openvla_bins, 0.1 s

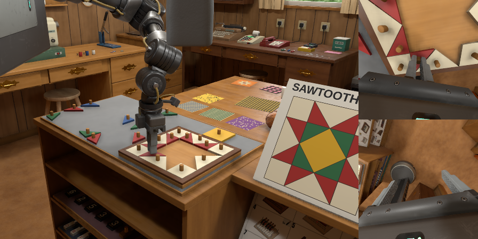R 3 -68 212, 0 93 37, 3 37 -93, 110. L -82 87 1042, -1 93 38, 40 35 -85, 11. Base. Camera 1318, 0 -93 -37

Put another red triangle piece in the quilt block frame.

128 128 128 128 128 128 255 128 128 128 128 128 128 57 128 128 128
